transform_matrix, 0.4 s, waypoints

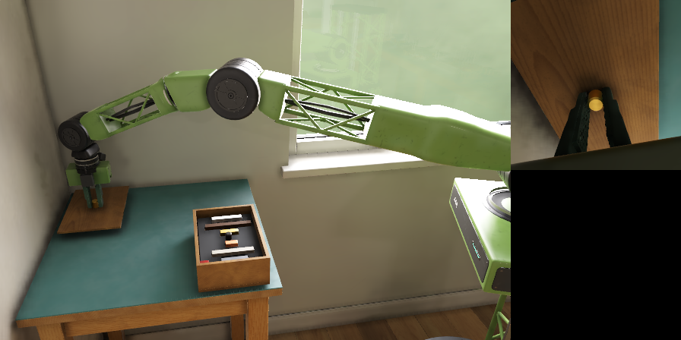R 1178 2 24, 1 0 -100, -93 -37 -1, 19. Base. Camera 494 939 681, 19 -87 -45, -98 -21 0
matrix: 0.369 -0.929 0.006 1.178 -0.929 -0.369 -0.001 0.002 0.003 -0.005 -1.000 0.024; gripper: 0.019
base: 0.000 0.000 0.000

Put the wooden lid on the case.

matrix: 0.370 -0.929 0.003 1.041 -0.929 -0.370 0.000 0.038 0.002 -0.003 -1.000 0.082; gripper: 0.000
